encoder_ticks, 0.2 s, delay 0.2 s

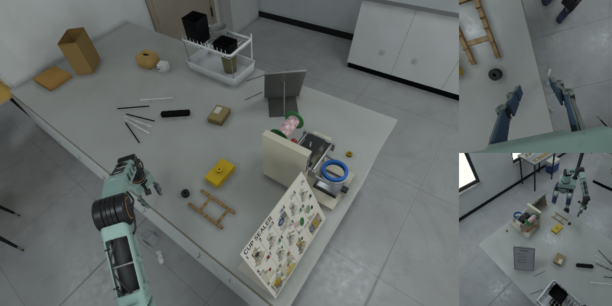R joints -24 50 3 74 -3 56 -34, 579 263 129, 1 0 -100, -88 48 -1, 70. Torso joints 370. Base. Camera 23 -324 1243, 60 19 -78, 16 -98 -11
1774,2622,2078,2887,2017,2681,1662,70,370,0,0,2048

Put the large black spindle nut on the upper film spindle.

1852,2703,2080,2782,2014,2704,1583,70,370,0,0,2048
